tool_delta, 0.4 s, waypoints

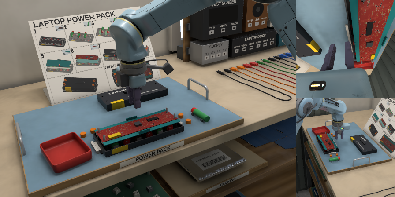R -53 338 714, 0 100 -1, 45 -1 -89, 25. Base. Camera 416, -3 42 91, 100 6 0

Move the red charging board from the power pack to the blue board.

R474570505500500500500 B500500500
